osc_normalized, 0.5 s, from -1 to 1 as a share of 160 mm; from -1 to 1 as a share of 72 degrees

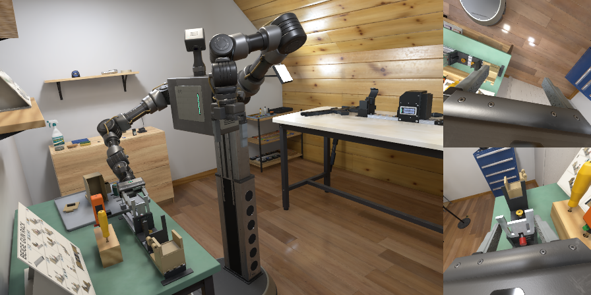R 510 95 1001, 15 90 -41, 99 -16 0, 67. L 353 513 1282, 0 0 -100, 0 100 0, 110. Base. Camera 990 1221 1527, -62 -74 -27, -74 66 -9

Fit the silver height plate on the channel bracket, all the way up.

[-0.004, 0.005, -0.127, 0.000, 0.000, 0.000, -0.05, 0.000, 0.000, 0.000, 0.000, 0.000, 0.000, -1.00, 0.000, 0.000, 0.000]
